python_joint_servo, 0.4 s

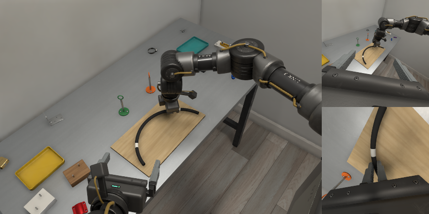R joints 82 31 -94 67 -78 -18 79, 648 -347 826, 18 -18 -97, -70 66 -26, 11. L joints 71 37 -43 135 -65 -16 -69, 476 45 1135, 40 -83 -39, -90 -43 -1, 110. Torso joints 707. Camera 220 241 1688, 41 -51 -76, -81 -59 -4
right.servo_j([1.436, 0.536, -1.634, 1.169, -1.360, -0.314, 1.379])
right.gripper.move(0.011)
left.servo_j([1.240, 0.647, -0.743, 2.362, -1.138, -0.273, -1.209])
left.gripper.move(0.110)
torso.move(0.707)

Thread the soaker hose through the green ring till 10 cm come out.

right.servo_j([1.589, 0.524, -1.818, 1.309, -1.273, -0.217, 1.284])
right.gripper.move(0.000)
left.servo_j([1.239, 0.646, -0.743, 2.361, -1.138, -0.273, -1.209])
